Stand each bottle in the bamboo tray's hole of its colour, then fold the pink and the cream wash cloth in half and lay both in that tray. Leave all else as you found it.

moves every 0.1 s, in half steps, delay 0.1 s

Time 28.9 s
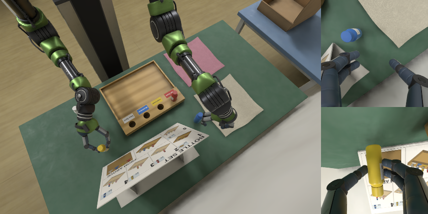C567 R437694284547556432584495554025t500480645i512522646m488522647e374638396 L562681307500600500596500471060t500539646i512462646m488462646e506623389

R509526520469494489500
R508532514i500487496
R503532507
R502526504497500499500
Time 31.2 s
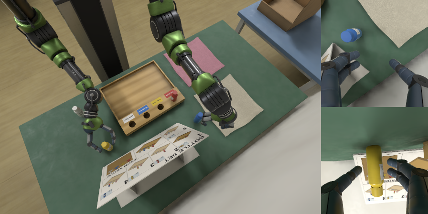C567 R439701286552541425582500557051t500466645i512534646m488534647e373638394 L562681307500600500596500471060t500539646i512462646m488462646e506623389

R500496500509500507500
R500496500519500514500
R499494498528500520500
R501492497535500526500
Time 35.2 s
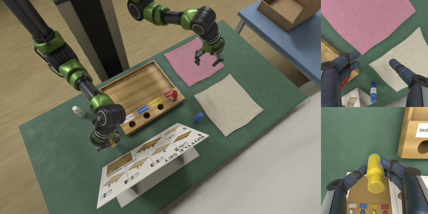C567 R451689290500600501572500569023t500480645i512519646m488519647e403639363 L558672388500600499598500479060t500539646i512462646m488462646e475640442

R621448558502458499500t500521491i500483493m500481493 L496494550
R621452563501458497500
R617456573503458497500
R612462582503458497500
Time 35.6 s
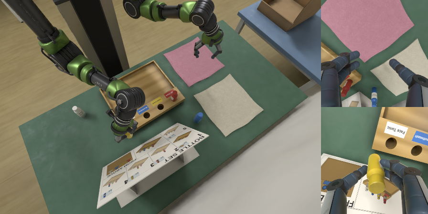C567 R469682299500600501556499583022t500480644i512519646m488519647e408638363 L558671394500600500598500480060t500539646i512462646m488462646e472640444

R604470594504458498500
R598478604502460499500
R588488612502460499500
R582494617501458497500 L498498501
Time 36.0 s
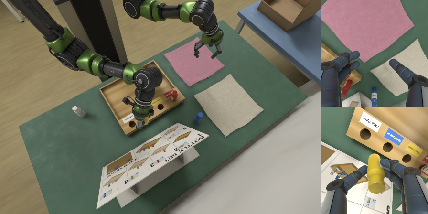C567 R489677317500600502532498595022t500480644i512519646m488519647e416636366 L558671394500600500598500480060t500539646i512462646m488462646e472640444

R574504616503458497500
R567512608503460497500
R548530580504466498500
R528542549502474499500
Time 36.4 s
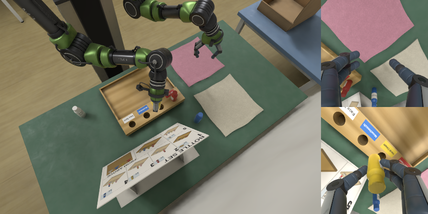C567 R501679335500600503509497600022t500480644i512519646m488519647e419636370 L558671394500600500598500480060t500539646i512462646m488462646e472640444

R511536521502484499500
R501520508
hold
hold
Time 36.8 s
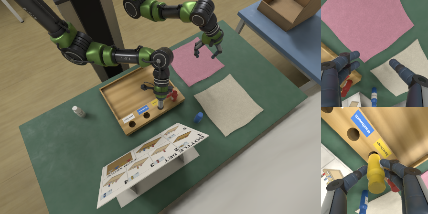C567 R502684337500600504502496600022t500480644i512519646m488519647e419636371 L558671394500600500598500480060t500539646i512462646m488462646e472640444

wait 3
L496498500
R495498498
hold
hold
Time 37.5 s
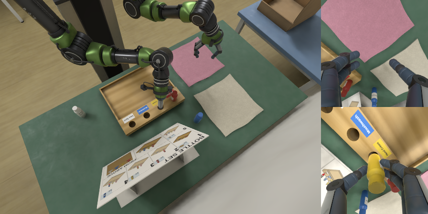C567 R502684337500600504502496600022t500480644i512519646m488519647e418636371 L558671394500600500598500480060t500539646i512462646m488462646e472640444

hold
hold
R497514499499500492500
R497528499498500486500
R497534499
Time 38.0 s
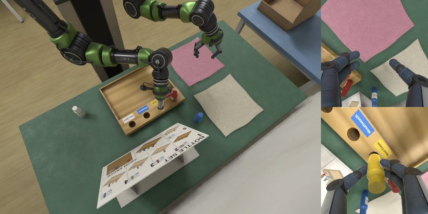C567 R502686337503600503502497600022t500480644i512519646m488519647e416636371 L558671394500600500598500480060t500539646i512462646m488462646e472640444

R497530499
R497528499500500496500
R497532499
R498536501
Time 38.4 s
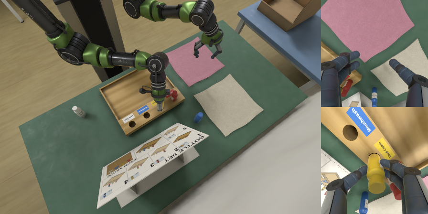C567 R502692337507600503502497600022t500480644i512519646m488519647e414637371 L558671394500600500598500480060t500539646i512462646m488462646e472640444

R498540501
R498530501
hold
hold
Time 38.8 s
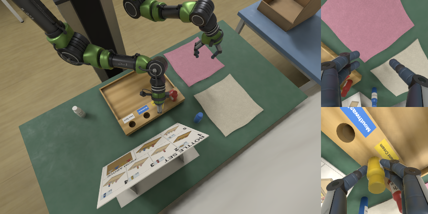C567 R502697337507600503502497600022t500480644i512519646m488519647e414637371 L558671394500600500598500480060t500539646i512462646m488462646e472640444

hold
Rt500515494i500487495m500485495 L495502483
R498498501t500505499i500495499m500495499 L493504459
Rt500499500i500501500m500501500 L490508426500502500500
R496494502t500498500i500502500m500502500 L487512399
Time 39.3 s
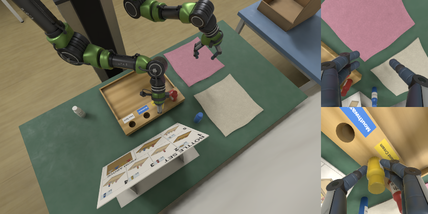C567 R502697337507600503502497600023t500479644i512519646m488519647e414637371 L557671392500600500598500480060t500539646i512462646m488462646e473640444

R488480503500502500500t500497500i500503500m500503500 L484514383500504500500
R473464508500504500500t500497500i500504500m500504500 L484514374497504499500
R437458516499508503500t500487500i500513500m500513499 L482514375497504499500
R402462525499512503500t500485500i500515500m500515499 L482514373497504499500
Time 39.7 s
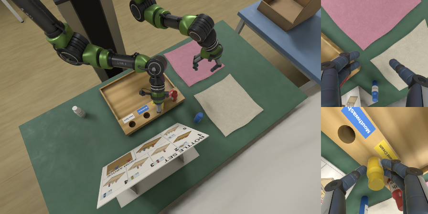C567 R500693337507600503503497600032t500475645i512523646m488524647e411638372 L555674371500600500598500478060t500539646i512462646m488462646e483641436

R375472533499516503500m500512500 L480514374498504501500
R365476535499516503500 L482514373500504500500
R361480537500516504500i500503500 L482514375500504500500
R361482537500514504500t500499501 L484514374499506498500
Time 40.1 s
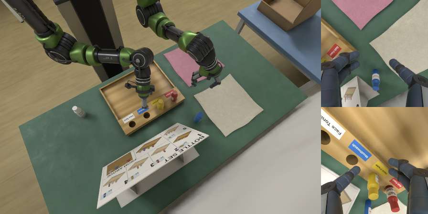C567 R483689342506600502511498599058t500462645i512536646m488537647e397640375 L553677352500600500597500476060t500539646i512462646m488462646e489640426

R361484537502514504500m500501500 L484514374
R361484537502514504500 L484514378497504499500
R359482533500514504500 L486510397498504501500
R360482528500516504500 L489508424
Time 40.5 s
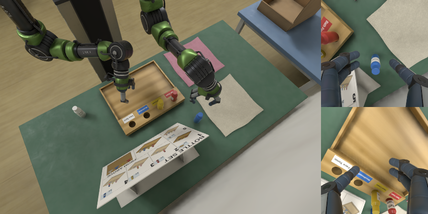C567 R460686347505600501519498598060t500460646i512538646m488538647e376640379 L550679331500600501596500474060t500539646i512462646m488462646e494636412

R359482522500518504500 L493504455
R360484515500518504500
R361484502500518504500
R364486487499516503500
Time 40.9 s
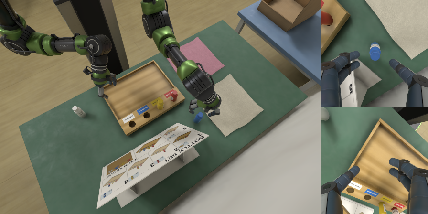C567 R434683351503600501530498596060t500460646i512538646m488538647e350632384 L549681321500600500596500472060t500539646i512462646m488462646e497633404

R373488464499514503500
R385492446499514503500
R405494428499512503500
R420496417499512503500
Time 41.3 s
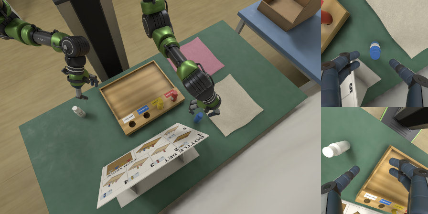C567 R413681345502600501538498593060t500461646i512538646m488538647e344624405 L549681321500600500596500472060t500539646i512462646m488462646e497633404

R434498413497510503500
R444500422497510503500
R456500439
R472500462497504503500
